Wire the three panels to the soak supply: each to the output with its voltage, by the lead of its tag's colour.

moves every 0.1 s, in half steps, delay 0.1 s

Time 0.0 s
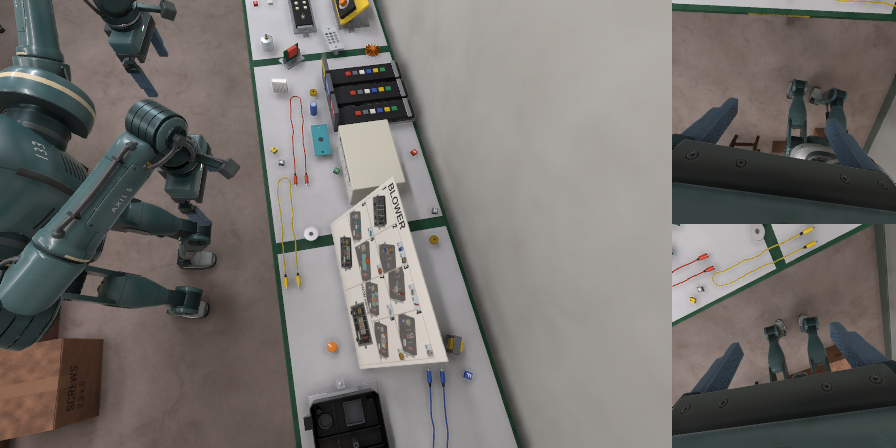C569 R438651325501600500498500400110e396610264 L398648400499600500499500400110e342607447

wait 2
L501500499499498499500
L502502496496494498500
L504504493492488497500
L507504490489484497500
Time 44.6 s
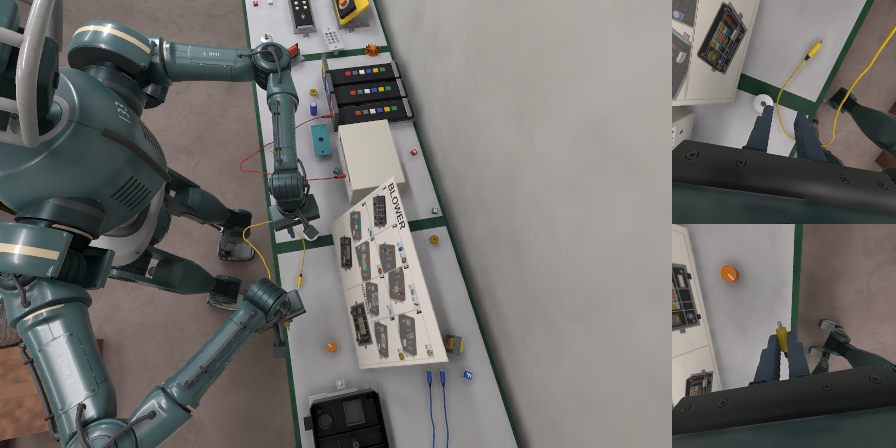C569 R473708265506599488409500458011e422634218 L478704322504599487405500469027e464646402

R507488461499488501500 L498538422500518500500
R505492473499492501500 L499544438500516500500
R503496489 L500548453499512499500
R502498496 L501546466499508499500
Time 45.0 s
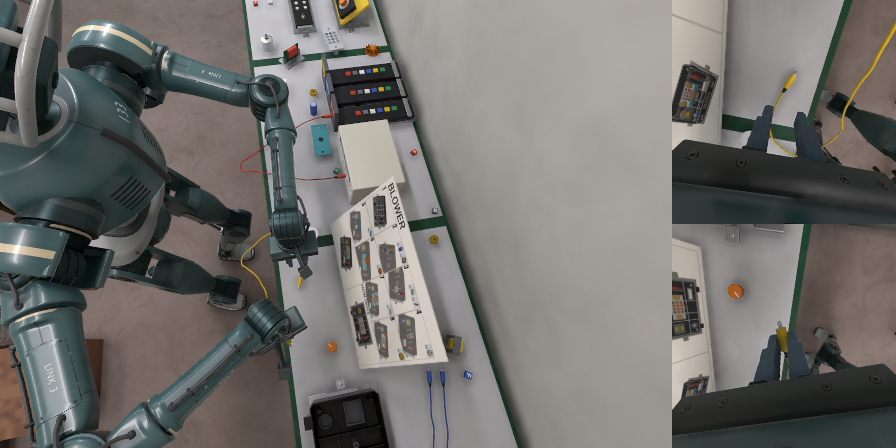C569 R474705257507599488414500449011e416632215 L478712304502599487401500483027e463651385

L499534479
L500520489499502499500
L500508494
hold
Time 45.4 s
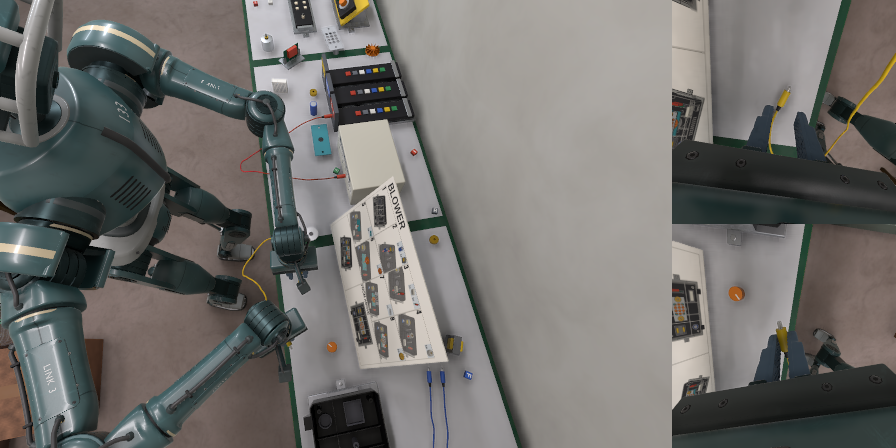C569 R475705256507599488414500449011e416632215 L478720299502599486401500487027e461655379

hold
hold
hold
hold
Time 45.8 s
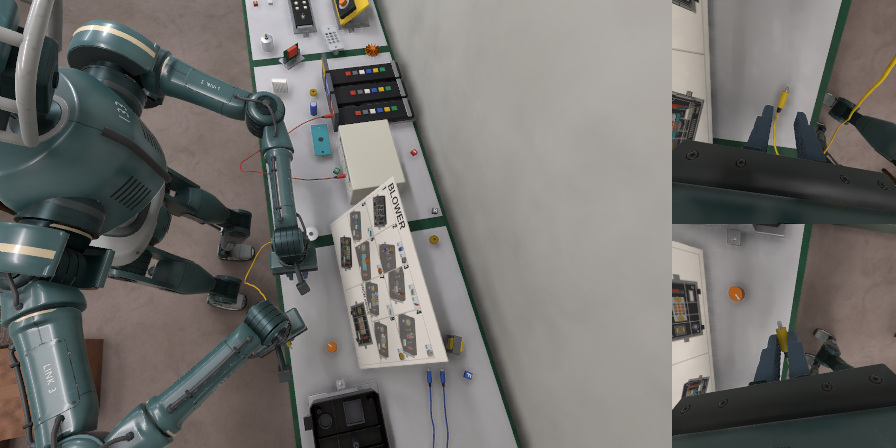C569 R475705256507599488414500449011e416632215 L478720299502599486401500487027e461655379

hold
hold
hold
hold
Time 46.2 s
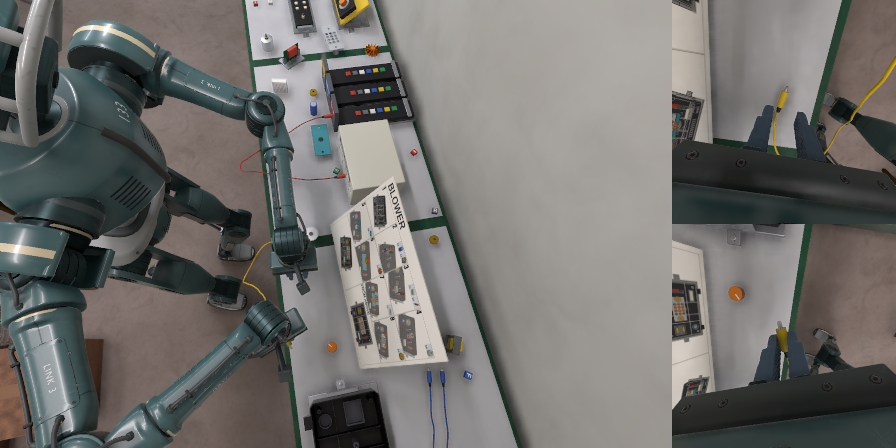C569 R475705256507599488414500449011e416632215 L478720299502599486401500487027e461655379

hold
hold
L501508501501504501500e500496497
L501518501501506501500
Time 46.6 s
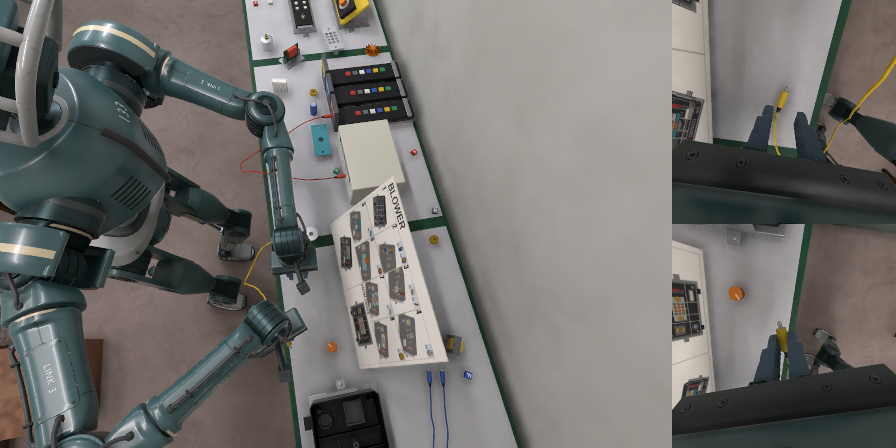C569 R475705256507599488414500449011e416632215 L478720299502599486401500487027e461655379

L503530500500510500500
L501538499500514500500
L500542500500514500500
L501542499500512500500
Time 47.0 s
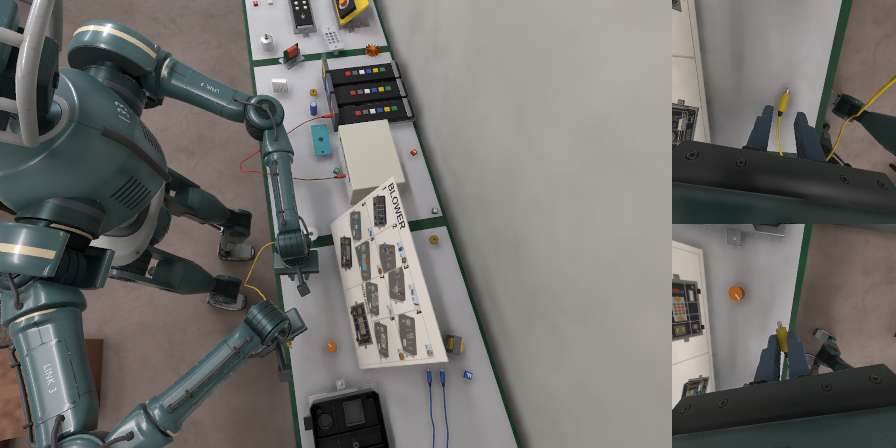C569 R475705256507599488414500449011e416632215 L478726299500599486400500494027e460657377

L500538497
L500530497
L500522497
L500518497
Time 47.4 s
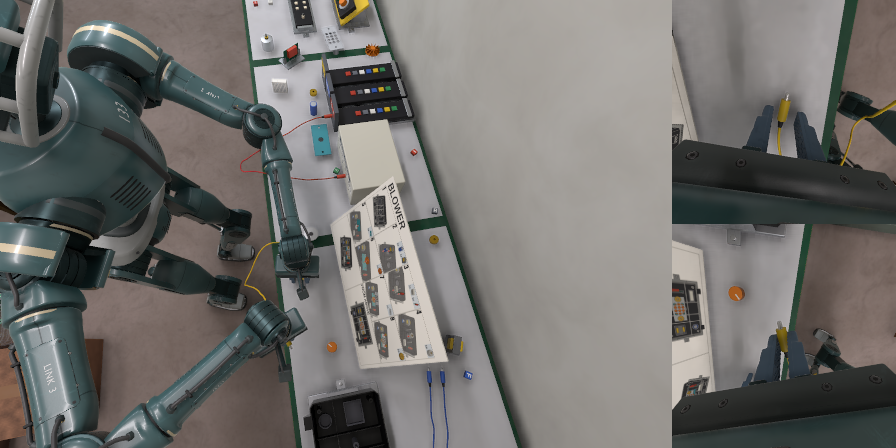C569 R475705256507599488414500449011e416632215 L478734298500599486400500500027e458662375

L499512499
L500508500
L500504500500500500472
hold
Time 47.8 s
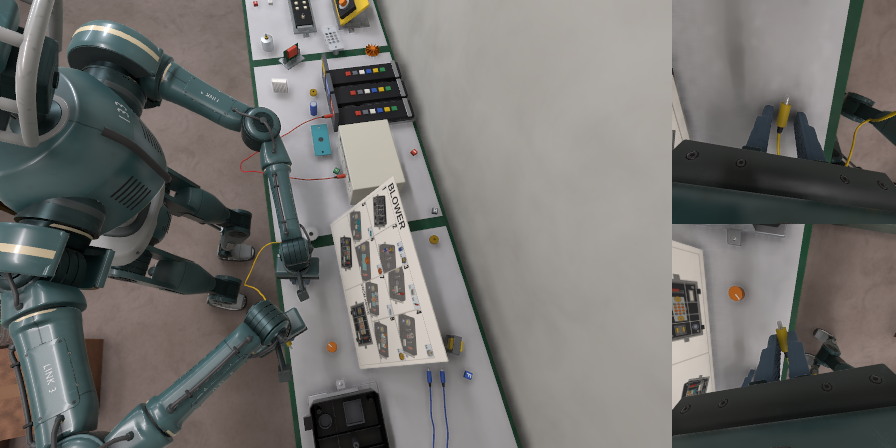C569 R474705256507599488414500449011e416632215 L478737298500599486400500500028e457663375

hold
hold
hold
hold
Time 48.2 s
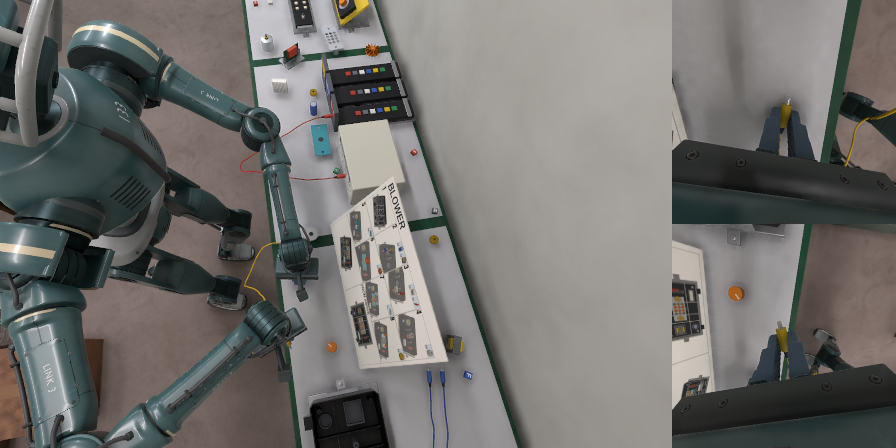C569 R474705256507599488414500449011e416632215 L478737298499599486400499500010e457663374

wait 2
L504498502
L504486502
R500496500 L501466499
R500490497501498499500 L499446499500498500500e513468507
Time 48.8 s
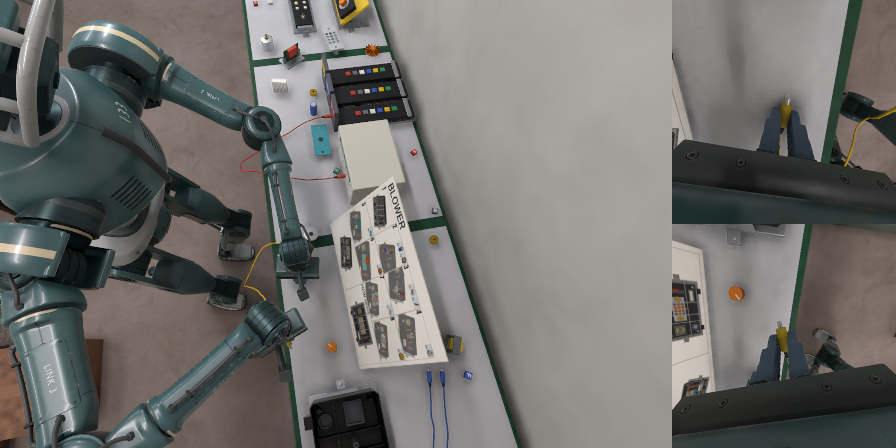C569 R475705256507599488414500449011e416632215 L478735298500599486400500500010e457663375

R499478493501496499500 L500428500500494500500e515460513
R500466489500494500500 L501414499500490500500e515454513
R499452484500492500500 L501404499500484500500e515448510
R498440480500492500500 L500398497500482500500e513446507
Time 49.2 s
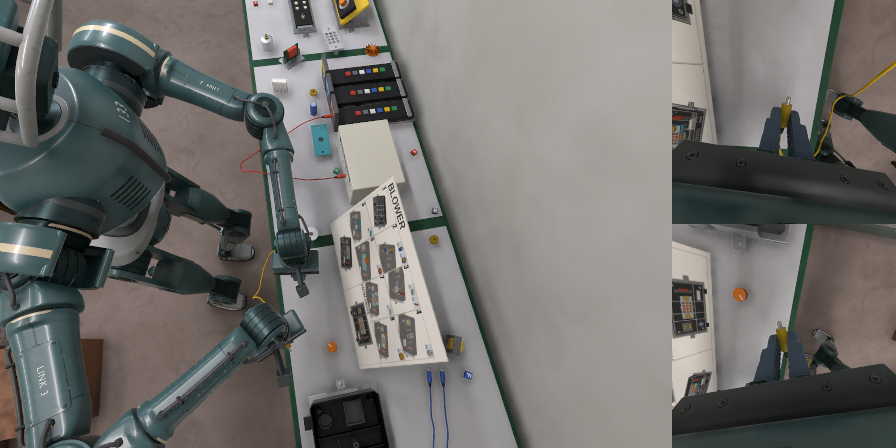C569 R475699254508599488416500446011e414631214 L478718298501599486400500494010e460655377

R498434477500492500500 L500396497501480501500e508446503
R499432476499490501500 L500394497501480501500e506446497
R501432477499490501500 L500394497499480501500e504446502
R499432479500490500500 L500396497499480501500e503446497
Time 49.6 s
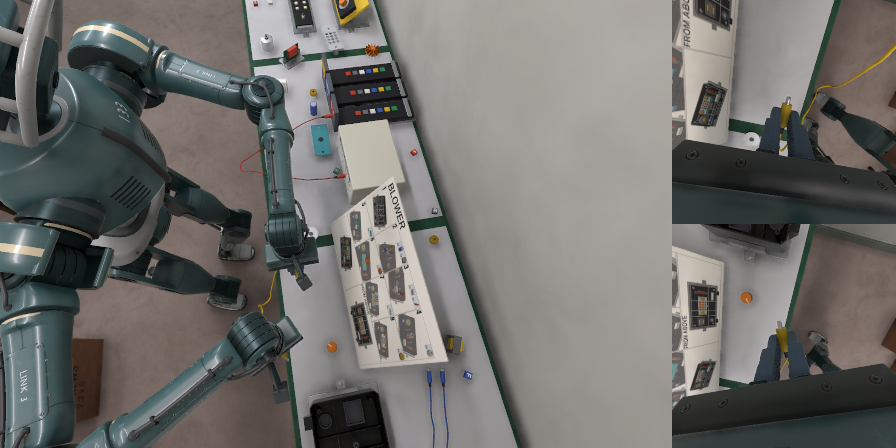C569 R474685249508599489420500440011e409628212 L478695297503599487402500479010e463643378

R498434480500490500500 L501398501500478500500e499442499
R498438483500490500500 L498404507500478500500
R496450496500488500500 L497420525500476500500
R494462511500484500500 L496440545500474500500
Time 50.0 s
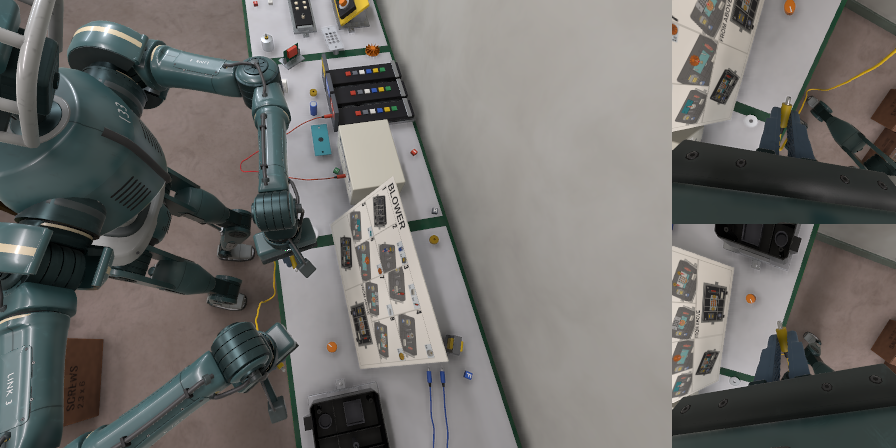C569 R473671246509599490425501434011e406625211 L478673298505599487407500463010e463631378

R489478532499480501500 L495464571500470500500
R488490545499478501500 L492484590501468501500
R487496553500478500500 L492496602500468503500
R486500558501476499500e514486509 L490500606500468503500e499500600
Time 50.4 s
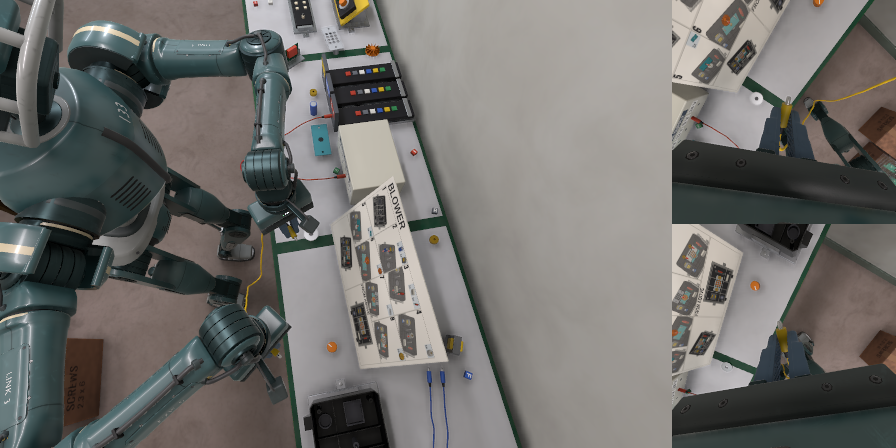C569 R471667253510599491435500424011e407623212 L477667315508599488418500443010e464626392

R484500556500476500500 L489502607501466501500e490496603
R484500556500476500500 L489502607500466500500
R484500556500476500500 L489502607500466500500
R484500556501476501500 L489500607501466501500
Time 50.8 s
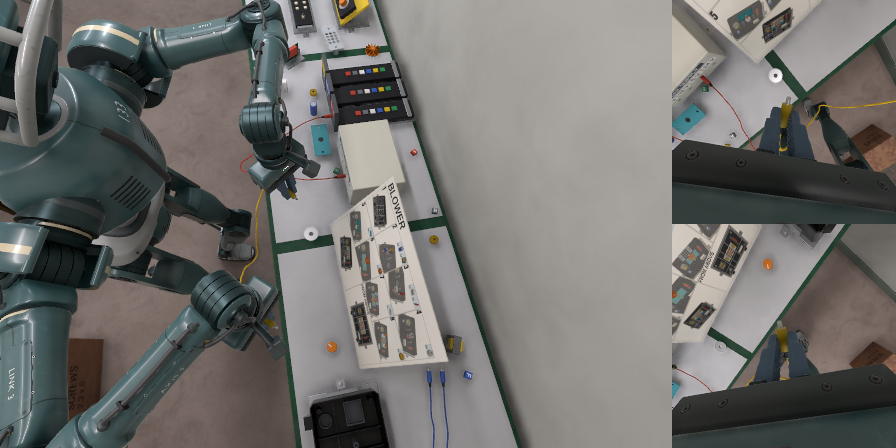C569 R468667265512599493450500413011e411620214 L475667338511599490435500424010e463627414

R484500556501478501500 L490500609501466501500
R484500556500478500500 L490500609501466501500
R484500556500476500500 L489500607501468501500
R484500556500476500500 L487500609501468501500e440502588
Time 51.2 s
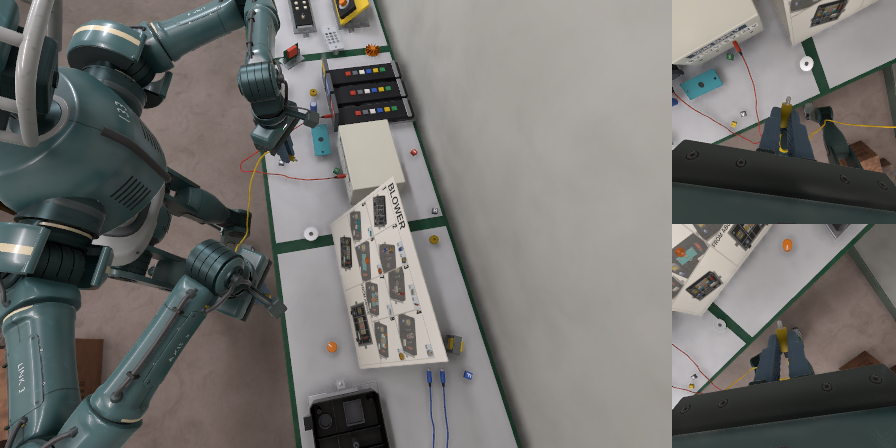C569 R465666278513599495466500406011e416619217 L473667362513599493456500410010e455628435

R484502556500476500500 L487500609501466501500e433500583
R486500555500476500500 L489500604500466500500
R486500549503480500500 L491500595500470500500
R488500542503482500500 L491500583501474501500
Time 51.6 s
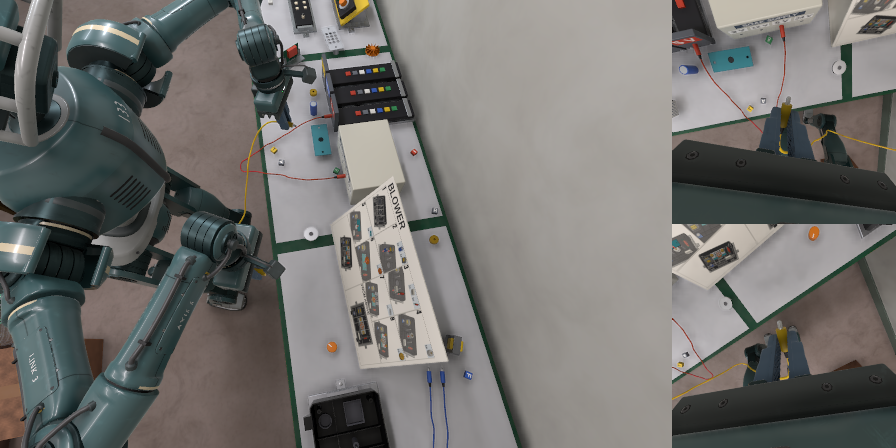C569 R462667290514599497484500401011e423616223 L470667385514599496480499402010e441629453

R492500530500488500500e517490517 L493500559501482501500
R497500520500492500500e511488514 L496500537503490500500
L500500517501494499500
R499500501 L500500503500498500500
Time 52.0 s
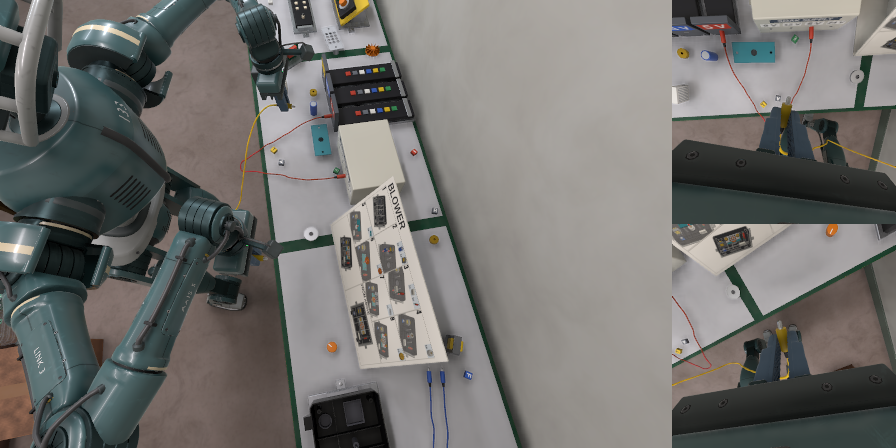C569 R461667296514599499492500400011e427614226 L469667396514599499492500400010e431631462

hold
hold
hold
hold
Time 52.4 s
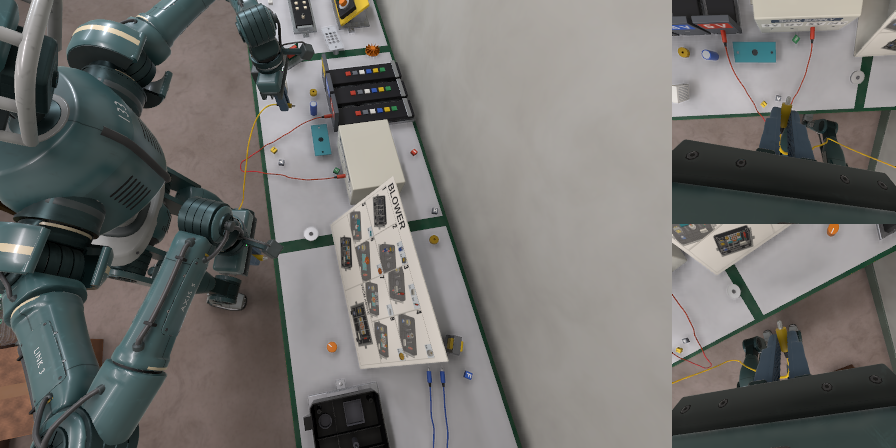C569 R461667296514599500492501400011e427614226 L469667396513599499492500400010e430631462

hold
hold
hold
B501503505
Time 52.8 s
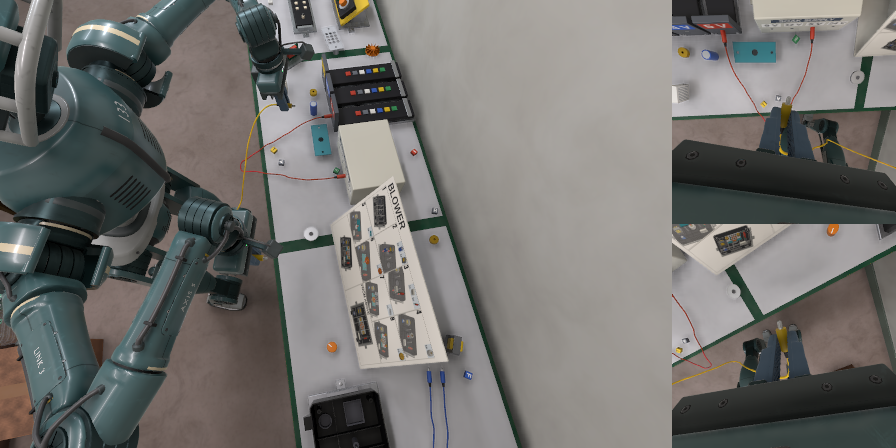C569 R461667296514599499492501400011e427614226 L469667396513599499492500400010e430631462

B502510513
B504518523
B505524531
B505529537
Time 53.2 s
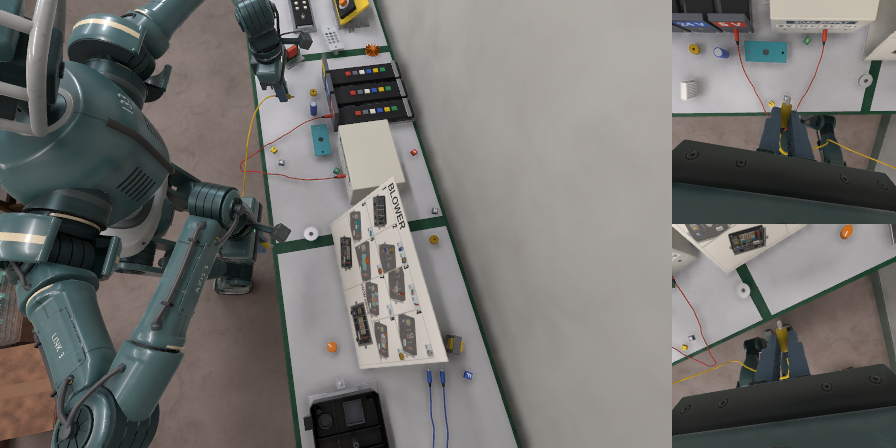C569 R464667306514599500497501400011e432614232 L468667406514599500497500400010e427631468

B506532541
B506532542
B506530540
B505527535
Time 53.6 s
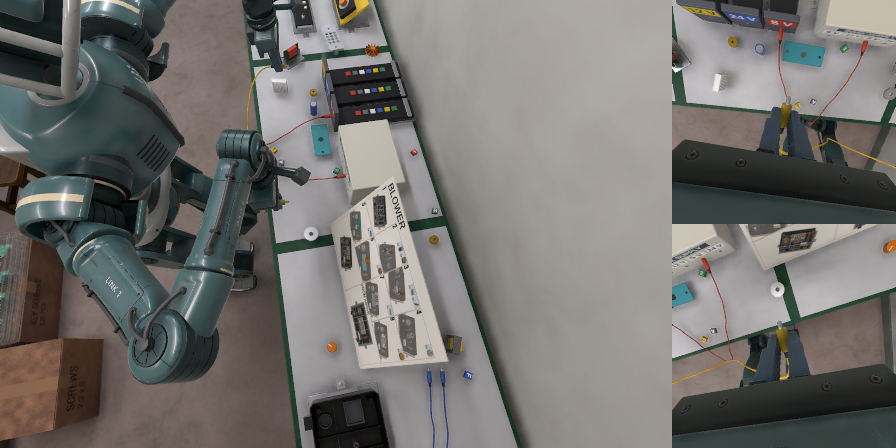C569 R471667331514599502509500400011e448614253 L462667431514599501509500400010e415631487

B504522528
B503516520
B502508510
hold
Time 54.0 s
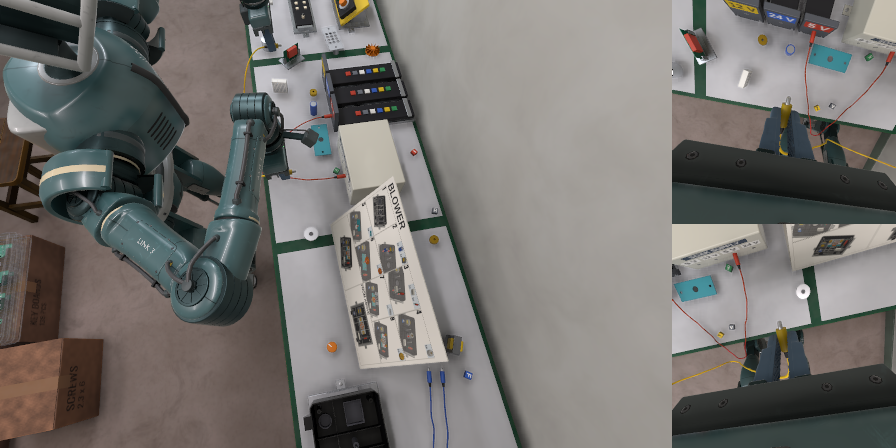C569 R474667348514599503517500401011e458614271 L457667446513599502517500401010e404631500

hold
hold
hold
hold
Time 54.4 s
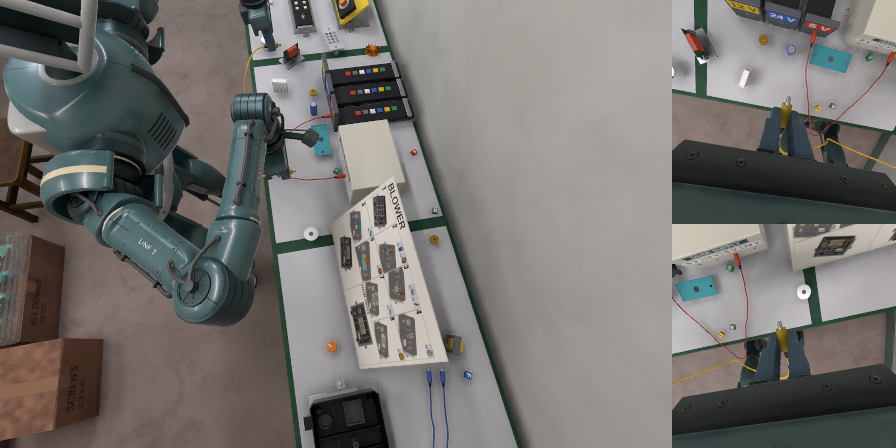C569 R474667347514599503517501401011e459614271 L457667446513599502517500401010e404631500

hold
hold
hold
R498506510 L498506504
R497514523 L497512511
